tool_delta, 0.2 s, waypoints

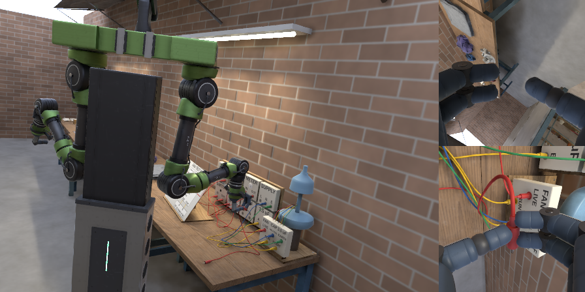R 199 580 1514, 46 80 38, 58 -59 56, 2, tips 0 -9 125, 12 11 130, -12 10 130. L -792 390 1610, 4 66 75, -70 55 -45, 24, tips 0 21 130, 12 -20 131, -12 -20 130. Base. Camera 808, 2 19 98, 99 -13 0

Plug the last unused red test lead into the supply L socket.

R559555528496517454498t500517487i500484490m500483490 L500500500500500500501t500499500i500500500m500500500 B500500500
